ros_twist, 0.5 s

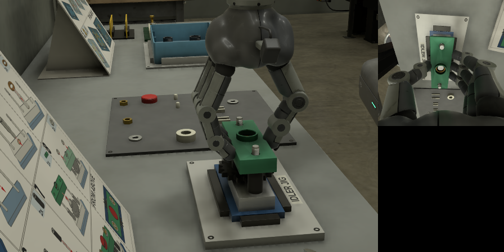R 381 314 962, 1 1 -100, 98 22 1, 42, tips 0 -34 175, 30 31 178, 0 31 178, -30 31 178. Camera 372 994 1231, 12 -93 -35, -99 -12 -2

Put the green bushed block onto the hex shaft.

twist: {linear: {x: 0.000, y: 0.000, z: -0.006}, angular: {x: 0.00, y: 0.00, z: 0.00}}
gripper: {position: 0.028}
thumb: {thumb_x: 0.000, thumb_y: -0.055, thumb_z: 0.022}
index: {index_x: 0.000, index_y: 0.030, index_z: 0.009}
middle: {middle_x: 0.000, middle_y: 0.030, middle_z: 0.009}
ring: {ring_x: 0.000, ring_y: 0.031, ring_z: 0.009}
